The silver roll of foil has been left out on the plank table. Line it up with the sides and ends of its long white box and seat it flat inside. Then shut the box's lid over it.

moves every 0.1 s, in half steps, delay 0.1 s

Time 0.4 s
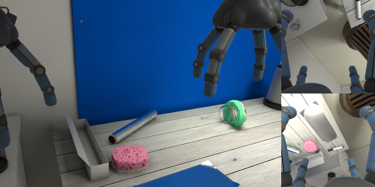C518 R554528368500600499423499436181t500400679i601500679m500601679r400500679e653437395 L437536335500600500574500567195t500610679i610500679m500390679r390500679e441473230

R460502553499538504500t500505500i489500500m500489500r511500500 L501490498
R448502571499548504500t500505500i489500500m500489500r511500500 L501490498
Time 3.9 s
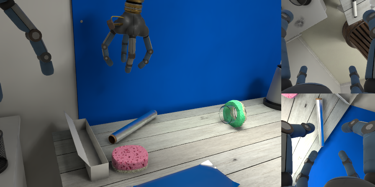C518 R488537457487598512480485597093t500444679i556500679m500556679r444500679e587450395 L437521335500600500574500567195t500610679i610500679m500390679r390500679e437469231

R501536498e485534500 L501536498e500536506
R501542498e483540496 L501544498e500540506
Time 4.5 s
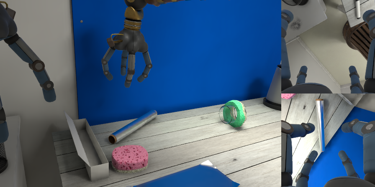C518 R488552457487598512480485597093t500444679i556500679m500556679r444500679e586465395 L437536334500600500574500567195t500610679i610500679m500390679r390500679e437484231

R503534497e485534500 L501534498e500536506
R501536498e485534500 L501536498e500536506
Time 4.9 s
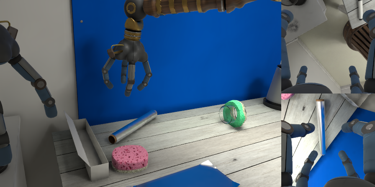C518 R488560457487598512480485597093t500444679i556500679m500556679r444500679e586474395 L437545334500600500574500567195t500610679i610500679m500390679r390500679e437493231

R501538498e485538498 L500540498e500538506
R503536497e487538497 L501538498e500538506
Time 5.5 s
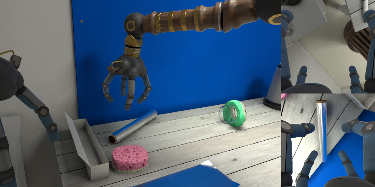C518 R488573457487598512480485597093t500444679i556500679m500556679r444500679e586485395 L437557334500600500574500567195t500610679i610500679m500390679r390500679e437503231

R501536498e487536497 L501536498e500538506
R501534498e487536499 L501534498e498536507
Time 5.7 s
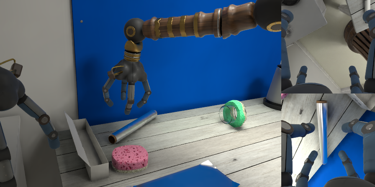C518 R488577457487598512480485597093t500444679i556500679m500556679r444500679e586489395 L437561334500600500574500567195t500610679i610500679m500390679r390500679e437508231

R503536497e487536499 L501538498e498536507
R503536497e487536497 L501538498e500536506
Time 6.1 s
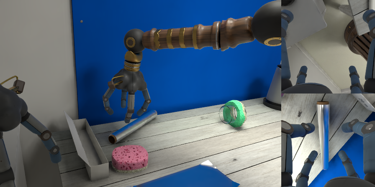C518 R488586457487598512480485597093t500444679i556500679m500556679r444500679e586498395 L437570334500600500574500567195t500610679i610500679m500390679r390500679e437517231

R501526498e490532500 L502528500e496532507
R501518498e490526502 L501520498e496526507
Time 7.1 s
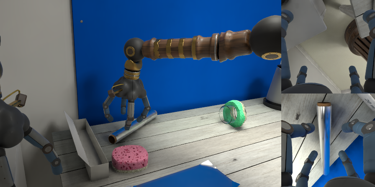C518 R488592457487598512480485597092t500444679i556500679m500556679r444500679e587506395 L437576334500600500574500567195t500610679i610500679m500390679r390500679e436524231

R508540498t500506500i495500500m500495500r505500500
R504550499t500505500i495500500m500495500r505500500
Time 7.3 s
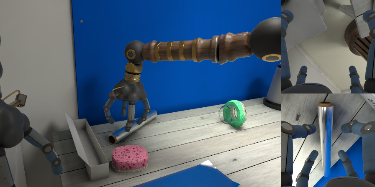C518 R489595457487598512480485597084t500449679i553500679m500553679r447500679e587507394 L437576334500600500574500567195t500610679i610500679m500390679r390500679e436524231

R500546500t500505500i495500500m500495500r505500500
R500532500t500505500i495500500m500495500r505500500
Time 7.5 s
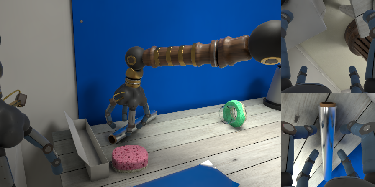C518 R489601457487598512480485597079t500452679i550500679m500550679r449500679e585509393 L437576334500600500574500567195t500610679i610500679m500390679r390500679e436524231

R500514498t500505500i495500500m500495500r505500500
R501504498t500505500i495500500m500495500r505500500
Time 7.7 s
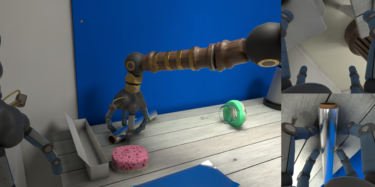C518 R489605457487598512480485597072t500455679i547500679m500547679r453500679e583510391 L437576334500600500574500567195t500610679i610500679m500390679r390500679e437524231

Rt500505500i495500500m500495500r505500500
Rt500505500i495500500m500495500r505500500
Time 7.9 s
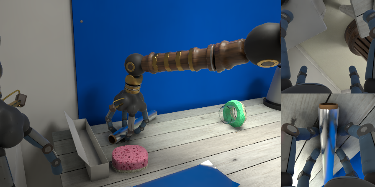C518 R489606457487598512480485597066t500459679i544500679m500544679r456500679e582510391 L437576334500600500574500567195t500610679i610500679m500390679r390500679e437524231

Rt500505500i495500500m500495500r505500500
Rt500499500i495500500m500495500r505500500
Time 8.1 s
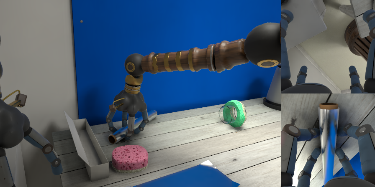C518 R489606457487598512480485597060t500461679i541500679m500541679r458500679e582510391 L437576334500600500574500567195t500610679i610500679m500390679r390500679e437524231

Rt500499500i500499500m499500500r505500500
Rt500505499i493499498m500494498r505500498
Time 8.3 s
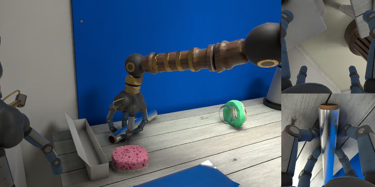C518 R489606457487598512480485597058t500462679i540501679m500540679r461500679e582510391 L437576334500600500574500567195t500610679i610500679m500390679r390500679e437524231

Rt500513495i483499493m500483493r516501493
Rt500520491i472499487m499473487r525501487
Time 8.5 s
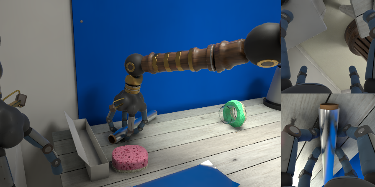C518 R489606457487598512480485597056t500463679i539501679m501539679r463499679e582510391 L437576334500600500574500567195t500610679i610500679m500390679r390500679e437524231

Rt500520491i471498486m498473487r526502487
Ri474494487m495476488r522505489
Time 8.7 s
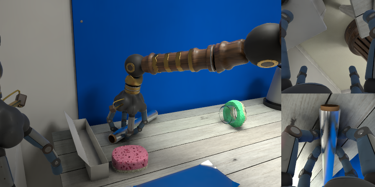C518 R489606457487598512480486597047t500467677i534505677m505534677r468496676e582510391 L437576334500600500574500567195t500610679i610500679m500390679r390500679e436524231

Ri477489489m492479490r519508491
Ri478486489r518510491
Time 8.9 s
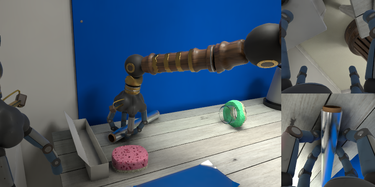C518 R489607457487598512480485597044t500468677i533508676m505532676r469494675e582511391 L437576335500600500574500567195t500610679i610500679m500390679r390500679e436524231

R503492495
R503490495i478484488m490479490r519512491
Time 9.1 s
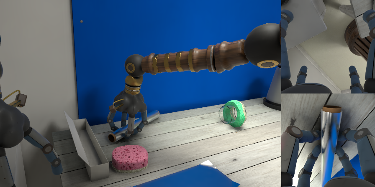C518 R489606457487598512480485597044t500468677i533507677m505532676r469495676e582511391 L437576334500600500574500567195t500610679i610500679m500390679r390500679e436524231

hold
Ri477482488m489479490r519513491
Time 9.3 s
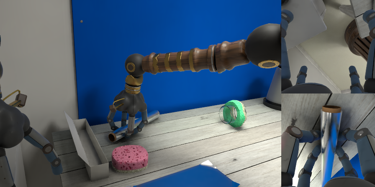C518 R489606457487598512480485597045t500468677i533507676m505532676r469495676e583511391 L437576334500600500574500567195t500610679i610500679m500390679r390500679e437524231

Ri478481488r519514490
hold
R503494497i478480488m488480490r519516490
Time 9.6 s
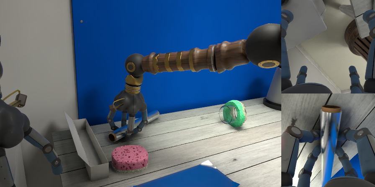C518 R489606457487598512480485597045t500468677i533506676m505532676r469495676e583511391 L437576334500600500574500567195t500610679i610500679m500390679r390500679e437524231

R503488497
R501480498i478479488m487479490r520517490
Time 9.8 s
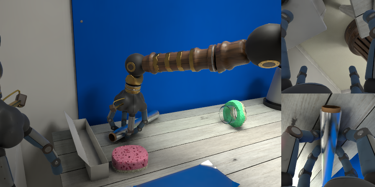C518 R489605457487598512480485597045t500468677i533506676m505532676r469495676e583511391 L437576334500600500574500567195t500610679i610500679m500390679r390500679e437524231

R501462498e497482511
R501448498t501516492m486479489r520518489e502476516
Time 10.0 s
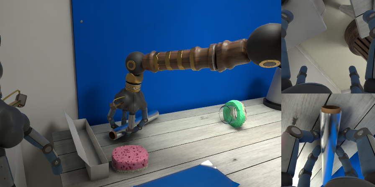C518 R489603457487598512480486597045t500468677i533506676m505533677r468496676e584510392 L437576334500600500574500567195t500610679i610500679m500390679r390500679e437524231

R501440498
R503442497t501516492m485478488r521519488
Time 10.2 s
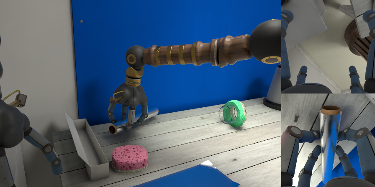C518 R489597457487598512480485597045t500468677i533506676m505533677r468496677e586508394 L437576335500600500574500567195t500610679i610500679m500390679r390500679e437524231

R501454498
R500470498
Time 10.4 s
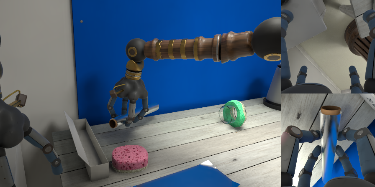C518 R490591457487598512480485597045t500468677i533506676m505533677r468496677e588507395 L437576334500600500574500567195t500610679i610500679m500390679r390500679e437524231

R501484498t501516492m483478488
hold
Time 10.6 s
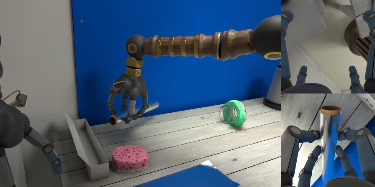C518 R489589457487598512480486597045t500468677i533506676m505533677r468496677e589506396 L437576334500600500574500567195t500610679i610500679m500390679r390500679e437524231

hold
hold
Rt501516492m482478488
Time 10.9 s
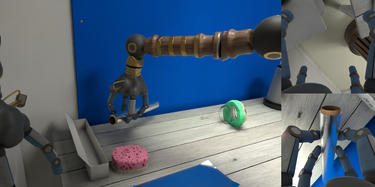C518 R489589457487598512480486597045t500468677i533506676m504533677r468496677e589506396 L437576335500600500574500567195t500610679i610500679m500390679r390500679e437524231

R501496498503500497500
R500498498
hold
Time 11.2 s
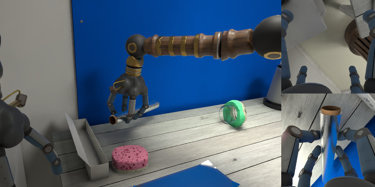C518 R490589457487598512480485597045t500468677i533506676m504533677r468496677e588506396 L437576334500600500574500567195t500610679i610500679m500390679r390500679e437524231

hold
Rt501516492i479479489m481478487
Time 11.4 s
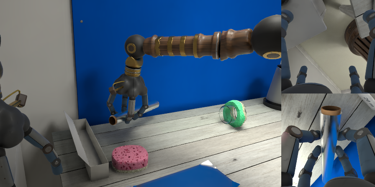C518 R489590457488598512480485597045t500468677i533506676m504533677r468496677e588506396 L437577334500600500574500567195t500610679i610500679m500390679r390500679e437524231

Rt501516492
R503494495t501516492
R502488491502498500500t501516492
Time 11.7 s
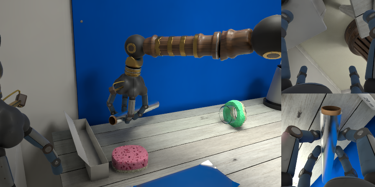C518 R489589457488598512480485597045t500468677i533506676m504533677r468496677e588506396 L437576334500600500574500567195t500610679i610500679m500390679r390500679e437524231

R499482480502492500500t501516492
R496478460500484500500t501516492
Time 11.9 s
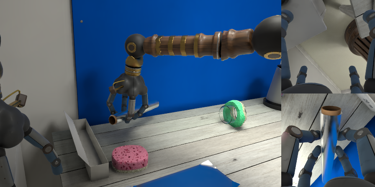C518 R489588455487598512477485596045t500468677i533506676m504533677r468496677e590506396 L437577335500600500574500567195t500610679i610500679m500390679r390500679e437524231

R493478438498476499500t501516492e511500501
R487478417498468499500t501516492e511502501
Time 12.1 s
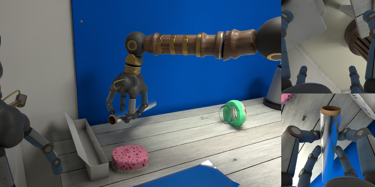C518 R488586451486598511472486595045t500468677i533506676m504533677r468496677e591506396 L437577335500600500574500567195t500610679i610500679m500390679r390500679e437524231

R481478408498460499500t501516492e506504499
R476480405498456499500t501516492m482477487e495502497
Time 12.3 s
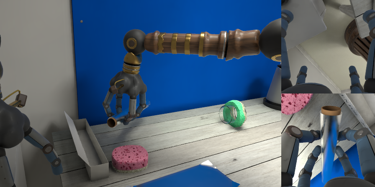C518 R487584441485599508459487590045t500468677i533506676m504533677r468496677e594507396 L437576334500600500574500567195t500610679i610500679m500390679r390500679e437524231

R473482410496454499500t501516492e485498498
R467484416496452499500t501516492e473494499
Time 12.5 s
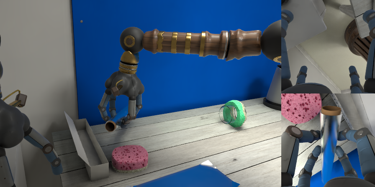C518 R483582428484599502440488579045t500468677i533506676m504533677r468496677e594508396 L437576334500600500574500567195t500610679i610500679m500390679r390500679e437524231

R458484424496452499500t502516492e458488498
R452482432496450499500t502516492e446480497
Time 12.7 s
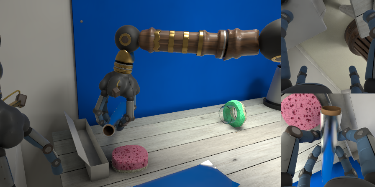C518 R479581422484599499429489570045t500468677i533506676m504533677r468496677e593507396 L437577334500600500574500567195t500610679i610500679m500390679r390500679e437524231

R451482442496450499500t502516492e439476497
R453484454498456499500t502516492e441478494
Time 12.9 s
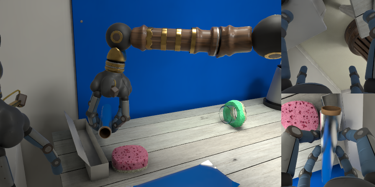C518 R474580414485599494417491555045t500468677i533506676m504533677r468496677e588505396 L437576335500600500574500567195t500610679i610500679m500390679r390500679e437524231

R463486468498468500500t502516492e453482493
R477488481499480502500t502516492
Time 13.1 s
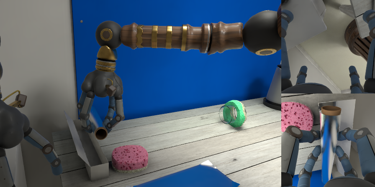C518 R469578410487599490409492542045t500468677i533506676m504533677r468496677e582503395 L437577334500600500574500567195t500610679i610500679m500390679r390500679e437525231

R489492490500488502500t502516492
Rt502516492
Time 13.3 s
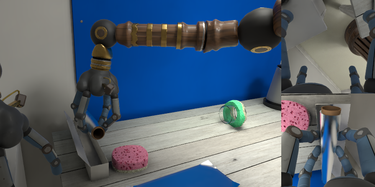C518 R466578408487598488407492535045t500468677i533506676m504533677r468496677e578501395 L437577334500600500574500567195t500610679i610500679m500390679r390500679e437524231

R501496498t502516492
Rt502516492i478479489
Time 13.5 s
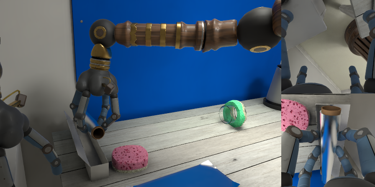C518 R466578408487598488406492534045t500468677i533506676m504533677r468496677e577501395 L437576334500600500574500567195t500610679i610500679m500390679r390500679e437524231

Rt502516492
R502500500t502516492
R502508500t502516492
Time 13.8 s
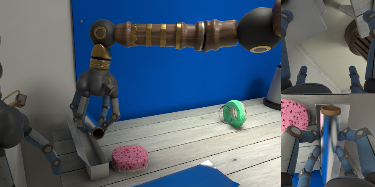C518 R466578408487598488407492535045t500468677i533506676m504533677r468496677e577502395 L437577334500600500574500567195t500610679i610500679m500390679r390500679e437524231

R500520502500500502500t502516492
R499532504t502516492
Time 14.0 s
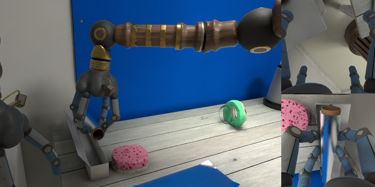C518 R466579408487598488407492535045t500468677i533506676m504533677r468496677e577502394 L437577334500600500574500567195t500610679i610500679m500390679r390500679e437524231

R500538506500498500500t502516492
R499536504t502516492
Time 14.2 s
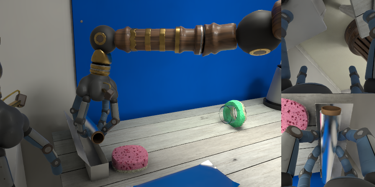C518 R466583409487598487407492535045t500468677i533506676m504533677r468496677e576504393 L437576334500600500574500567195t500610679i610500679m500390679r390500679e437524231

R499530502t502516492
R500528502500500500500t502516492 L501498498
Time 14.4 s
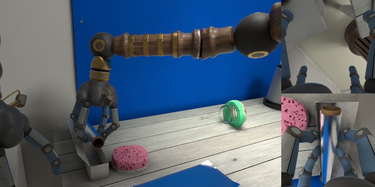C518 R465588409488598486406493534045t500468677i533506676m504533677r468496677e575505392 L437577334500600500574500567195t500610679i610500679m500390679r390500679e437524231

R501522504t502516492e478498493
R500512502t502516492
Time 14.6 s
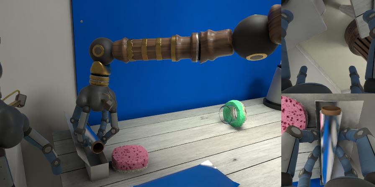C518 R465591410488598485406494534045t500468677i533506676m504533677r468496677e573506390 L437577334500600500574500567195t500610679i610500679m500390679r390500679e437524231

R502502500t502516492
Rt502516492
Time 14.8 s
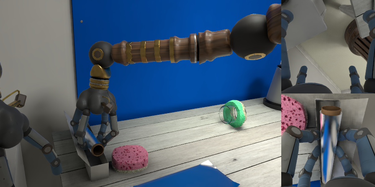C518 R465593410488598485406494534045t500468677i533506676m504533677r468496677e572506390 L437577334500600500574500567195t500610679i610500679m500390679r390500679e437524231

Rt502516492
Rt502516492
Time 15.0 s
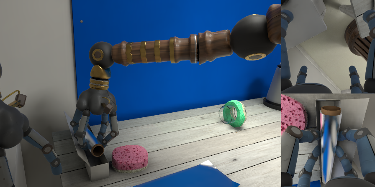C518 R465594410488598485406494534045t500468677i533506676m504533677r468496677e572506390 L437577334500600500574500567195t500610679i610500679m500390679r390500679e437524231

Rt502516492
R501498498500500500500t501509496i487494494m490487494r512510494
Rt500501500i499499500m499499500r501501500
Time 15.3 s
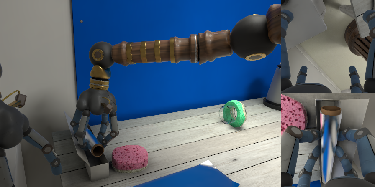C518 R465594410488598485406494534045t500468677i533506676m504533677r468496677e572506390 L437577334500600500574500567195t500610679i610500679m500390679r390500679e437524231

Rt500499500i501499500m500501500r499500500
Rt500498500i502498500m500501500r499500500
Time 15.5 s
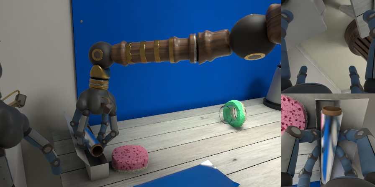C518 R465594410489598485406494534046t500468677i533508676m504534677r467496677e572506390 L437577334500600500574500567195t500610679i610500679m500390679r390500679e437524231

Rt500498500i501498500m499501499r498501500
Rt500497500i502498500m499502500r497501501
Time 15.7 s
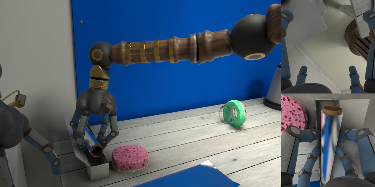C518 R465594410488598485406494534049t500466677i535508677m505535678r467495677e572506390 L437577334500600500574500567195t500610679i610500679m500390679r390500679e437524231

Rt500491500i508496500m497508500r490503501
Rt500490501i510494501m496509501r487505502
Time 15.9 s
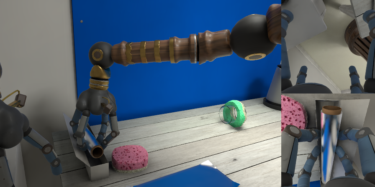C518 R465594410488598485406494534052t500464678i536507677m504536677r466495676e572506390 L437577334500600500574500567195t500610679i610500679m500390679r390500679e437524231

R502500500t500493501i507495501r486505502
Ri503497502m498506502r487505503
